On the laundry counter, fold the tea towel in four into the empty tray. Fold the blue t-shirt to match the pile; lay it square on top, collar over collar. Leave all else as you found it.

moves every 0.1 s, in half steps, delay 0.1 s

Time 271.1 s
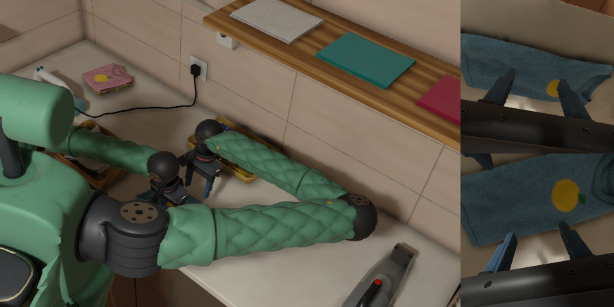C543 R497818542487598485422499563066e593749463 L481818522512598516422500563066e367793572

R520496473500504500500 L516498475499504498500 B505503511
R517496477500504500500 L513496477500504500500 B504502510
R513496482500504500500 L509498484502504499500 B503502508
R508496485 L509498486 B503502506
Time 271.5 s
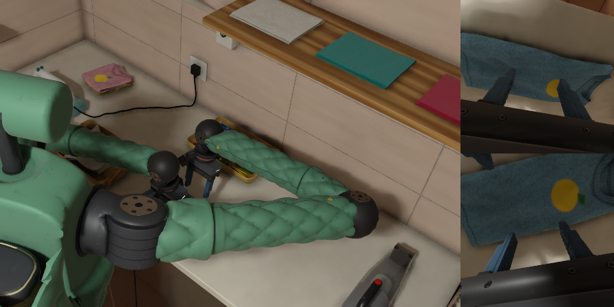C543 R497818543487598485422499563066e594748464 L481818522513598516422500563066e367793572

R503496489 L504496491500502500500 B502501504
R502498495 L500496496
L498498496
L498498496
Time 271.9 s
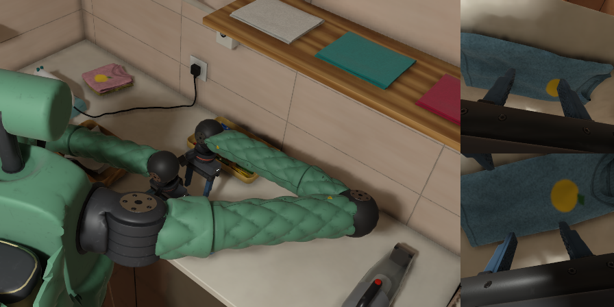C543 R497818543487598484422499563066e594748464 L481818522513598516422500563066e367793572

hold
hold
R497504499 L497504499e498492505
R499514498 L499514498e499482510
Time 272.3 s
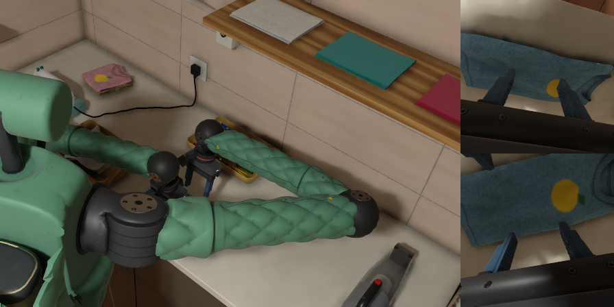C543 R497819543487598484422499563066e594748464 L481819522513598516422500563066e367792572

R501526497 L501526497e499474514
R500534496 L501536497e497488506
R500538496 L499538498e494508497
R499538498499500498500 L498538496
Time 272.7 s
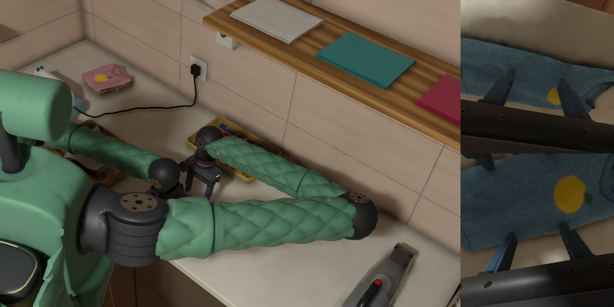C543 R498826542487598484422499563066e593750464 L481826522513598516422500563066e366790574

R498540496 L498540496
R496538497 L499538498
R497528499 L498530496
R497518499 L496518497
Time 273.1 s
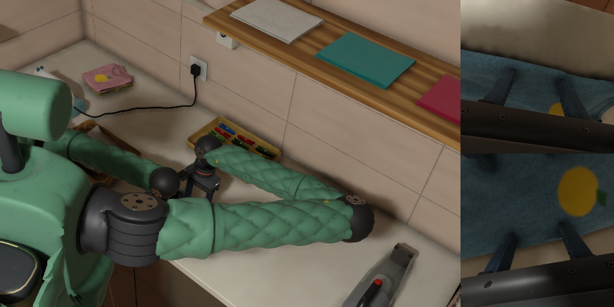C543 R498835542487598484422500563066e592754465 L481835522513598516422500563066e365794572

L497508499
R498502496
hold
hold
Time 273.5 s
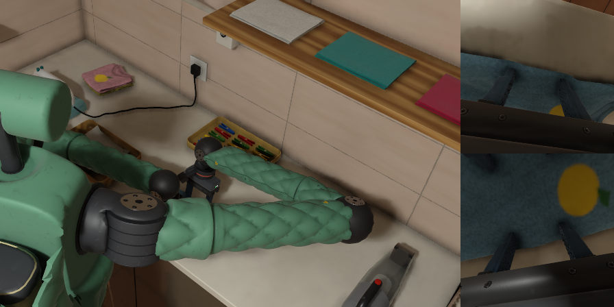C543 R498835542487598484422500563066e592754465 L481835522513598516422500563066e364794571

hold
R497502499500500500490 L497502499500500500490
R497504499500500500490 L497504499500500500490
R498504496500500500490 L497504499500500500490
R498502496500500500497 L497504499500500500495
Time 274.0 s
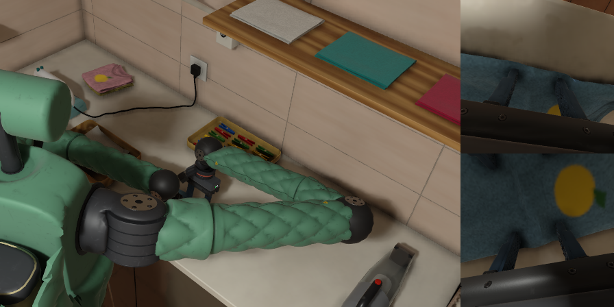C543 R498835542487598484422500563056e592754465 L481835522513598516422500563056e364795571

hold
hold
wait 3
R496504497499500498490 L497504499500500500490
R496504497499500498490 L497504499500500500490
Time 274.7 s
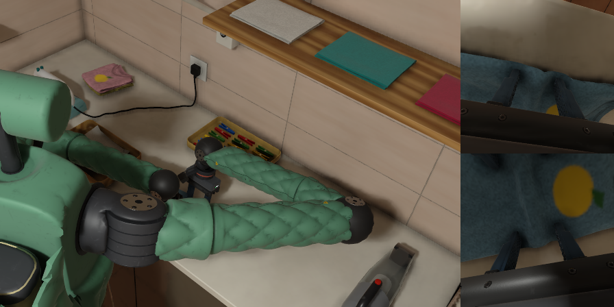C543 R498835542487598484422500563053e592754465 L482835522513598516422500563044e364795571

R496502497500500500490 L497504499500500500493
R498504496498500501490
hold
R498504496500500500503
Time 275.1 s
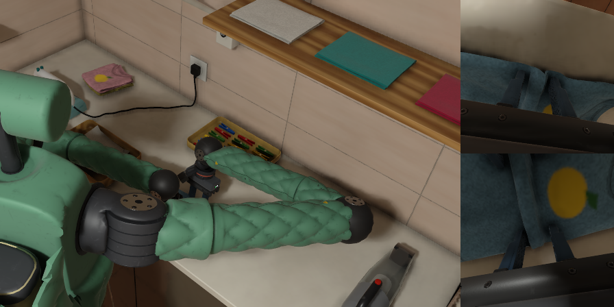C543 R498835542487598484422500563037e592754465 L482835522513598516422501563038e364795571

hold
hold
L497504499500500500503
hold
hold
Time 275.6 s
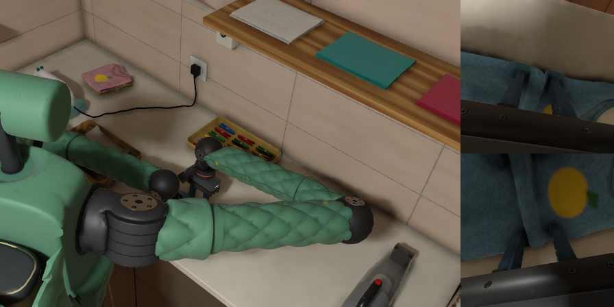C543 R498835542487598484422500563040e592754465 L482835522514598516422501563040e364795571

hold
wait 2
R497504499500500500490 L497504499501500502490
R497504499500500500490 L497504499501500502490
R496504497500500500490 L497504499500500500490
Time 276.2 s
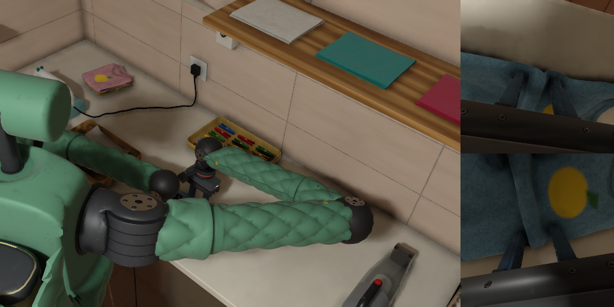C543 R498835542487598484422500563030e592754465 L482835522513598516422500563034e364794571

R498504496499500498493 L497504499500500500490
hold
R496504497500500500500
hold
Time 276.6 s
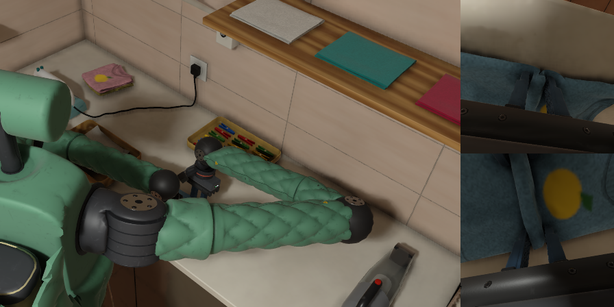C543 R498835542487598484422500563023e592754465 L482835522513598516422500563025e364794571

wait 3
R498504496500500500490 L497504499500500500490
hold
hold
L496504497500500500497
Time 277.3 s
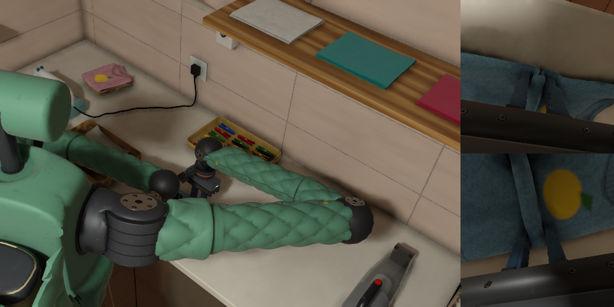C543 R498835542487598484422500563014e592754465 L482835522513598516422500563015e364794571

hold
hold
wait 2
R496504497500500500493 L497504499500500500493
R496504497500500500493 L497504499500500500493
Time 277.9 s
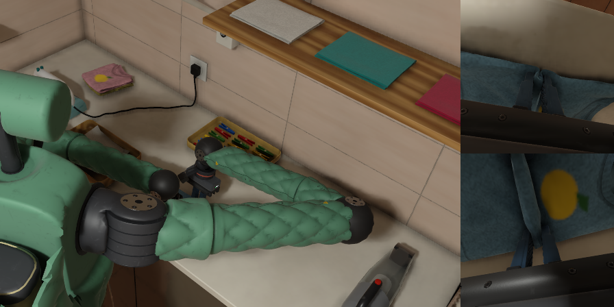C543 R498835542487598484422500563014e592754465 L481835522513598516422500563007e364795571

R496504497500500500495
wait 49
R497500499 L497500499
R497496499 L497496499
R496488497 L496488497
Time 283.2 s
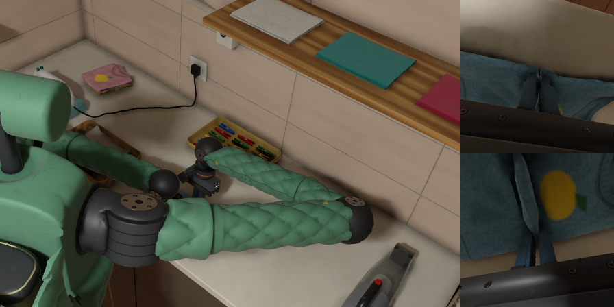C543 R498835542487598484422500563007e592754465 L481835522513598516422500563007e364795571

R496480497 L498480496
R496470497 L498470496
R496462497 L496464497e509480509
R499458498 L496458497
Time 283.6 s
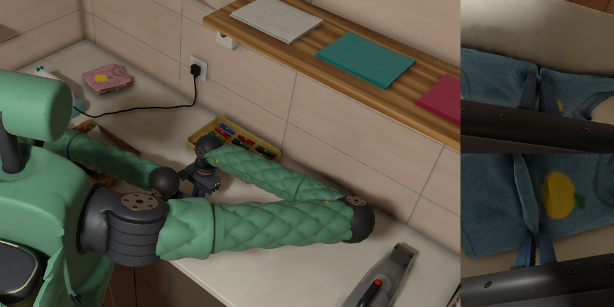C543 R498831542487598484422500563007e593752464 L481831522513598516422500563007e365792573

R499458498 L498456496
R497456499 L499456498
R497456499e501482506 L497456499
R498456501 L497456499e510476510
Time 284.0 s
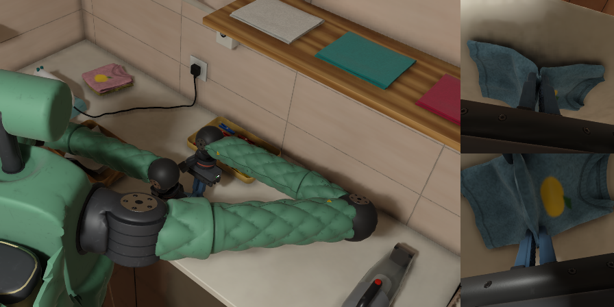C543 R498822542487598484422500563007e594748464 L481822522513598516422500563007e367788575

R498456501499502498500 L497458499500502500500e510452519
R500456500 L498456501e510434527
R498454501500504500500 L498454501500502500500e508442523
R498456501 L496456502e505468513
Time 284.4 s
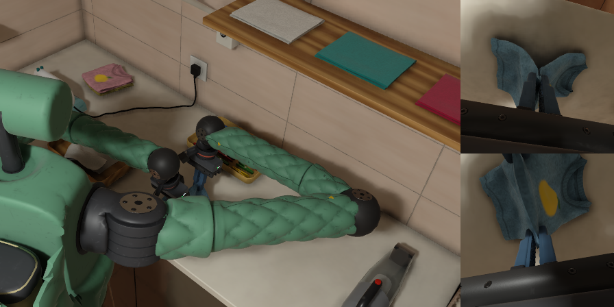C543 R498812543487598484423500564007e594745463 L482812522514598516423500564007e369776579

R499454503500502500500 L497456504500504500500e503474510
R499456503500502500500 L497456504e504452516
R500456504 L498456505500502500500e504432520
R500460504500502500500 L498460505500502500500e501446515
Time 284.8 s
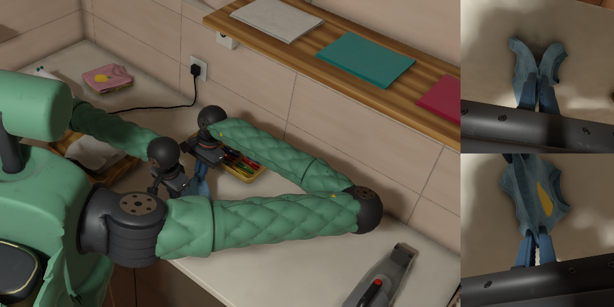C543 R499803543486598485424500565007e595742463 L481803523514598516424500565007e370766583

R500462504499504498500 L498460505500502500500
R499470503 L497470504
R499474503500502500500 L497474504500502500500
R498482501 L496484502
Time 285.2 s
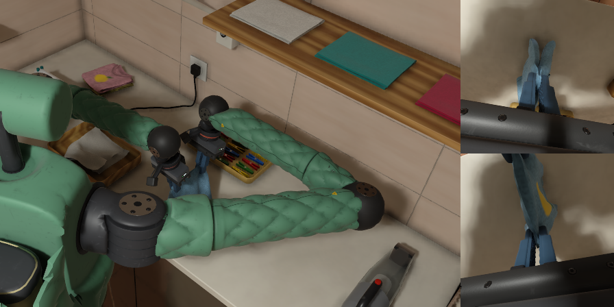C543 R499796545487598485425500567007e595739464 L482796525514598516425500566007e370760584

R499488498 L497488499
hold
hold
hold
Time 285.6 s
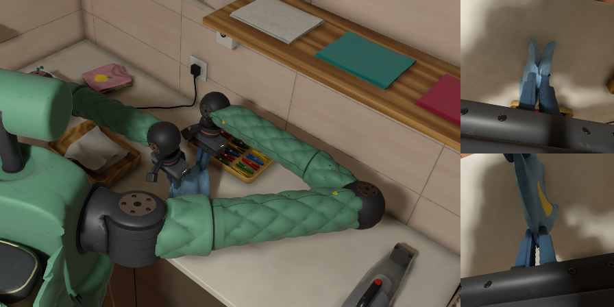C543 R499794545486598485426500567007e595739464 L482794525514598515426500567007e371760584

hold
R496496500
R494496501 L493498499
R494496501 L491498500
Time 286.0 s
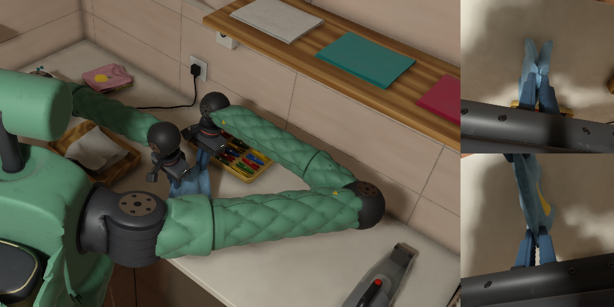C543 R499794545486598485426500567007e595739464 L481794525514598515426500567007e370760584

hold
L496498497
R496498497 L498498496
hold
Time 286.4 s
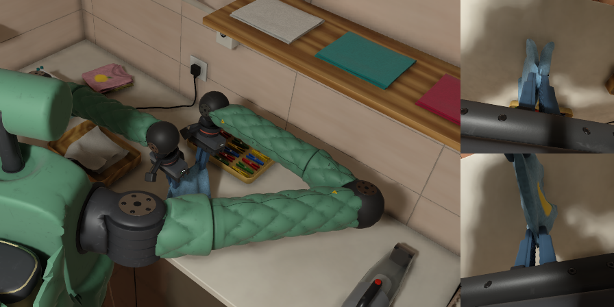C543 R499794545486598485426500567007e595739464 L481794525514598515426500567007e370760584

hold
hold
hold
hold
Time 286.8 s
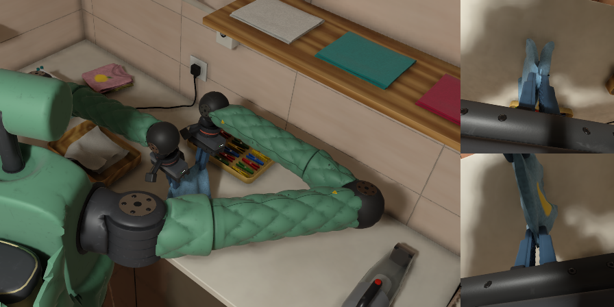C543 R499794545486598485426500567007e595739464 L481794525514598515426500567007e370760584

hold
hold
hold
hold
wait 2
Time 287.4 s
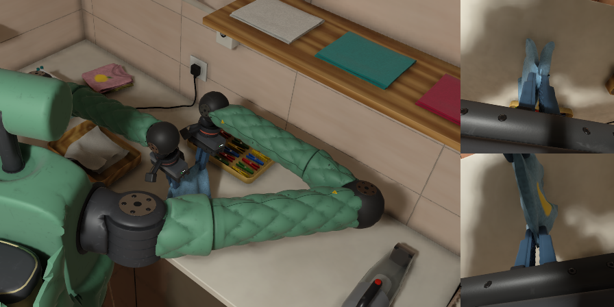C543 R499794545486598485426500567007e595739464 L481794525514598515426500567007e370760584

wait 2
R497496499
R498496501500502500500 L496496500500502500500
R496494502500504500500 L493494504500504500500
R496494502500506500500 L492494507500506500500
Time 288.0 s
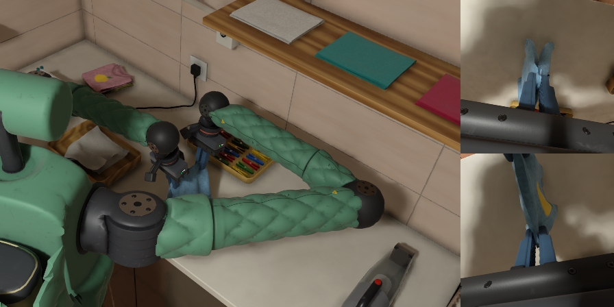C543 R499794546486598485426500568007e595739465 L480794526514598515427500568007e369759585

R496492505500508500500 L491494509500508500500
R497492506500510500500 L491492512502510499500
R496490509503514501500 L488490516503512501500
R494488510503516501500 L485490519501514502500
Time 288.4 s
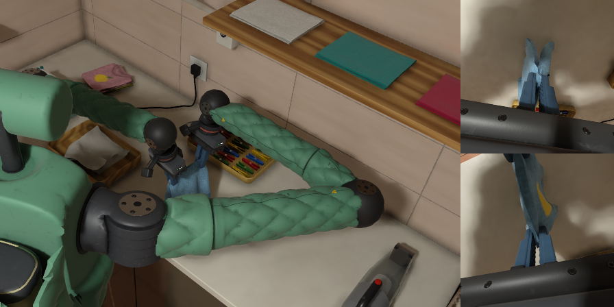C543 R498793547484598487432499573007e595739465 L479793529515598515432499573007e365758586

R495488512501516502500 L485488522501516502500
R494488515501518502500 L483488527501518502500
R493486517503520501500 L483486532503520501500
R492486518503522501500 L481486533503522501500
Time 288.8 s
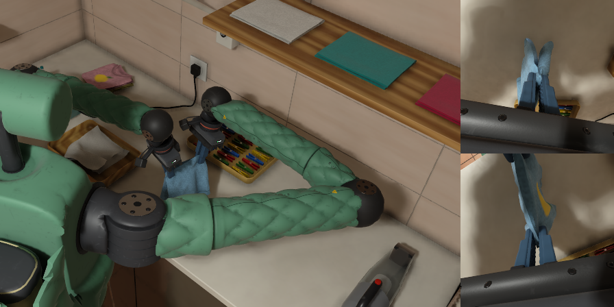C543 R498791551482598490442498582007e594739465 L476791536516598514442498582007e358754587

R493486520503524501500 L479486536503524501500
R492484523503524501500 L480484543503524501500
R489484526504526503500 L478484548504524503500
R488484529505528502500 L477486551504526503500
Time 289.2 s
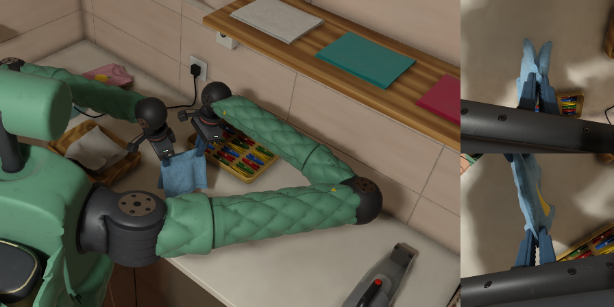C543 R496788556479598495459495591007e594739467 L472788545517598513458495591007e349750588

R486484533505528502500 L478486555505528502500
R482486535505528502500e490500528 L477486558505528502500
R482490537505526502500e490498528 L476488561505526502500e455482501
R483490541507526501500 L476490565507526501500e454482500
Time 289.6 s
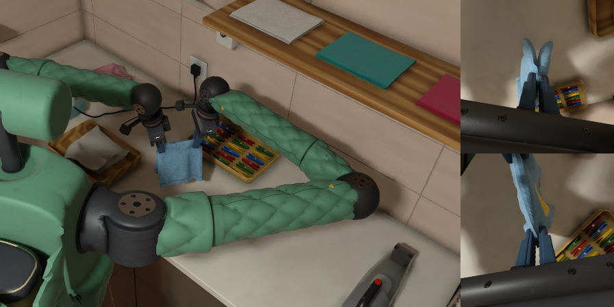C543 R493786564478597504478491597007e592738472 L467786558518598513478491597007e338746589

R482492542507526501500 L478492564507526501500
R481494544507524501500 L478494564507524501500
R483494548509524500500 L481494570509522500500
R484494550509522500500 L482494571509522500500
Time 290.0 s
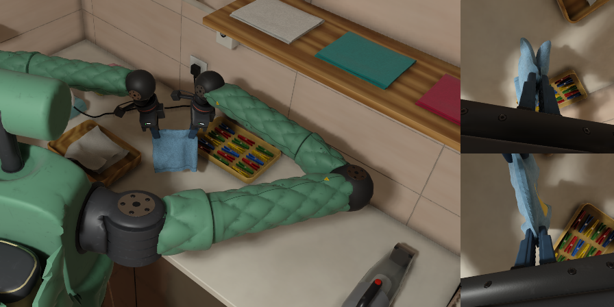C543 R490785575479597513497486599007e590738478 L463785574520597515497486599007e329743588

R482494555512522501500 L482494576509522500500
R483494557512524501500 L485494577511522499500
R481494558511522499500 L484494579512522498500e478492496
R481492561512522498500 L485494581512522498500e473492496
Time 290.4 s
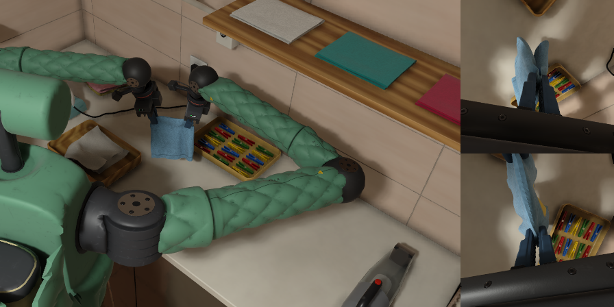C543 R486785588482596523513479597007e586740487 L460785591523596518514478597007e321741587

R480494563514522497500 L483494582512520498500
R480494563512520496500e470502555 L483494582512520496500
R481494565512520496500 L486494583512520496500
R479494566513520495500 L484494584512518496500
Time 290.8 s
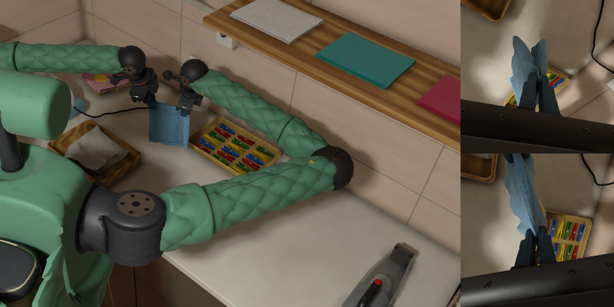C543 R482784602489593534528470591007e580740497 L457784610529593522528470591007e316740586

R478496564513520495500 L482494580512518496500
R475494568512520496500 L480496581513518495500e486504496
R473494564512518496500 L481496578511518494500
R473494560512516496500 L479494575511516494500
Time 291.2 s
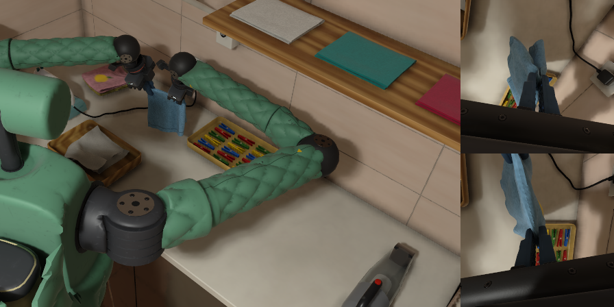C543 R477784618497590542539462584007e572740509 L454784629535590525539462584007e311740585

R482496535507510496500 L484496543
L493498513
R500494496
hold
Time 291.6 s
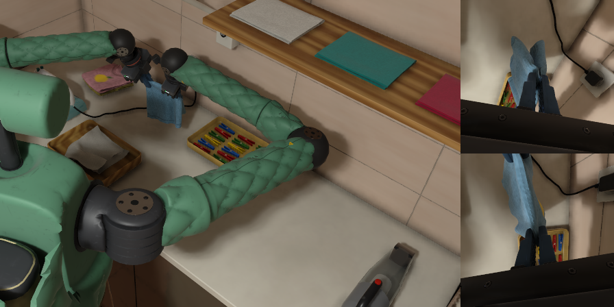C543 R475784622500589545542459581007e569740513 L452784635537589526542459581007e310741584

L500496496
hold
R498498501 L499498498
hold
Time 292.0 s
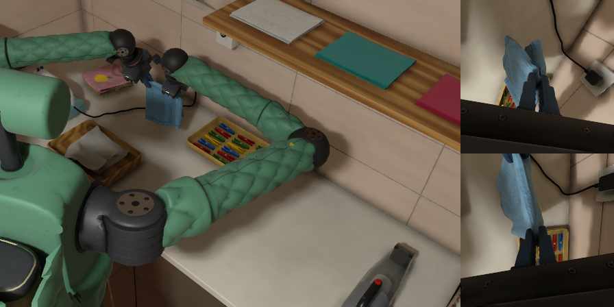C543 R476784622500589545542459581007e569741513 L452784634537589526541459581007e310741584

R499498498
hold
R498496496
L499496498500502500500
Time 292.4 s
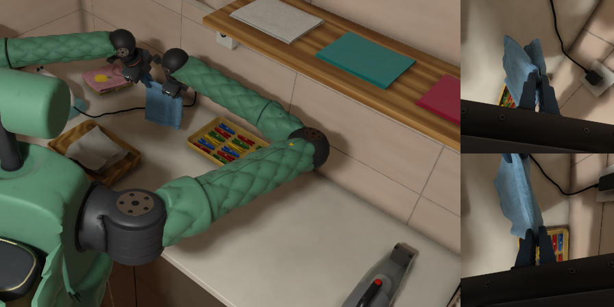C543 R476784622500589545542459581007e569741513 L452784634537589526541459581007e310741585

hold
R492496511502504499500 L493496513502504499500
R479496536505510497500 L484496543505508497500
R469496556507514496500 L474498566509512495500
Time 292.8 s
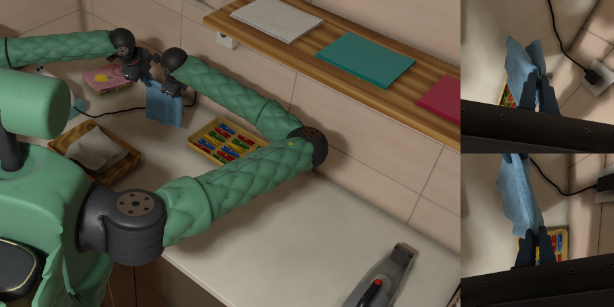C543 R474783626502588547544457579007e566741516 L451784638538589526544458579007e309742584

R464498563509514495500 L468498574509514495500
R462498559509512495500 L467496570506514494500e496508497
R459496554507512496500 L465494566506514494500
R458494552507514496500 L464492563507512496500
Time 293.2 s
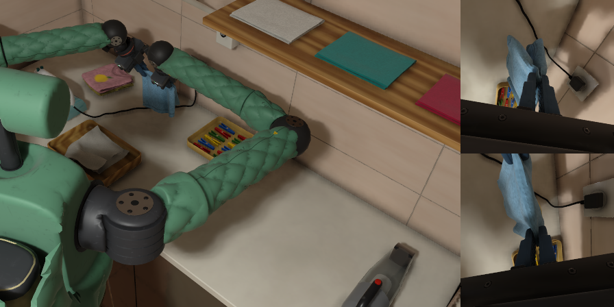C543 R466784640510586550550452572007e555741528 L444784655545586526551452572007e306743583

R458494552506512494500e431496558 L463494558507510496500
R456496553506512494500 L463496561507510496500
R454496554507512496500 L461498562506510494500
R454496554505510497500 L461498562504510495500
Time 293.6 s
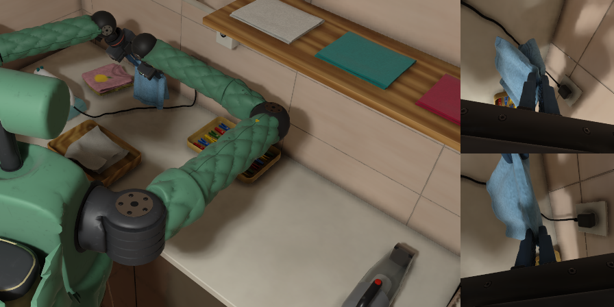C543 R456784652517583552555448565007e541739539 L436784669549583526555447565007e304745582

R453496555505510497500 L457498564505510497500
R453496555507510496500 L459494563505510497500e523510505
R452496553506510494500 L458496561505510497500e530510509
R452496551504510495500 L459496559505508497500e532514508
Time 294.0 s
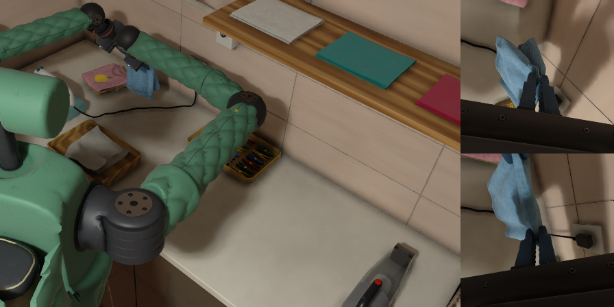C543 R445784666524581553558444559007e525739549 L426784684553581524558444559007e305746582

R451496552505508497500 L458496557504508495500e534514509
R454496550505508497500 L458496552503508496500
R456496544504506498500 L460496549504506498500
R458496541504506498500 L463498545504504498500
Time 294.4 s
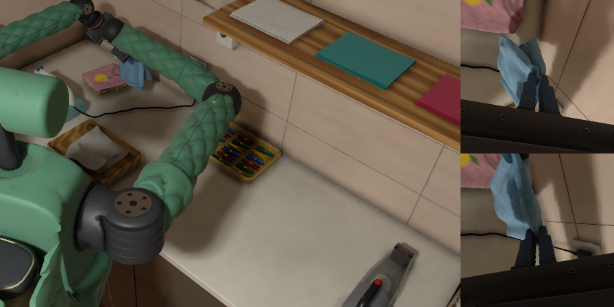C543 R434784677529580553560442555007e507738556 L416784697557579522560442555007e307747583

R461496537504506498500 L465498540504504498500
R465496532504504498500 L467496536504504498500
R466496530504502498500 L470494532
R470494528502502499500 L472494529502502499500
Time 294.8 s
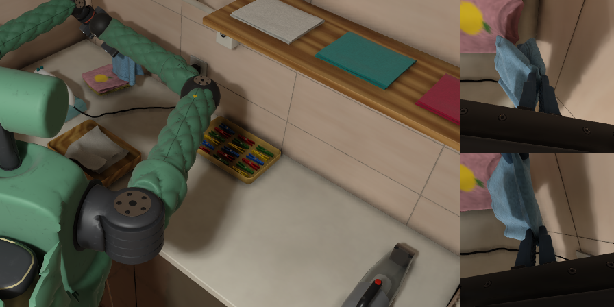C543 R426784686532578554561440552007e493737560 L408785706559578522561440552007e310748584

R474496523502502499500 L475494525502502499500
R478496519 L479496520502502499500
R481496515502502499500 L482496517
R483496511 L484496513503502501500
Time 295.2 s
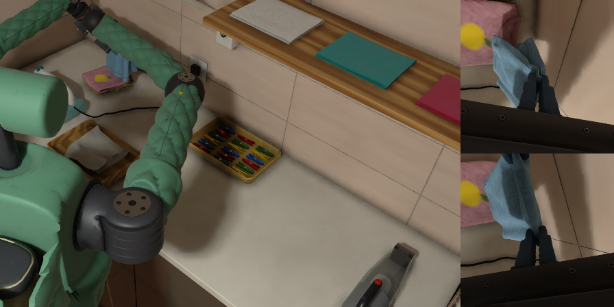C543 R420784691533578554561439551007e482737562 L403785711560577521561439551007e313748584

R488496507502502499500 L489494508
R491496505 L492494507e547494511
R495496503 L495494503
hold
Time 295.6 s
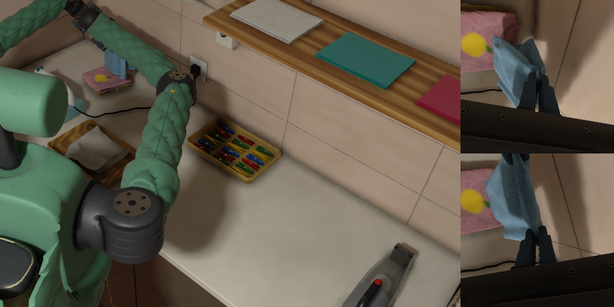C543 R418784693534577554561439550007e478736562 L401784714560577521561439550007e314747585

R498496496
hold
L501496497
hold
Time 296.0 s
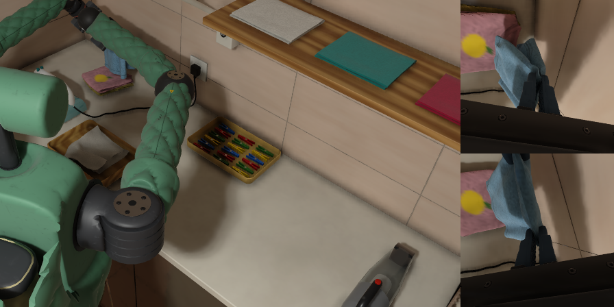C543 R417784693534577554561439550007e477736562 L401785714560577522561439550007e314747585

hold
hold
hold
hold
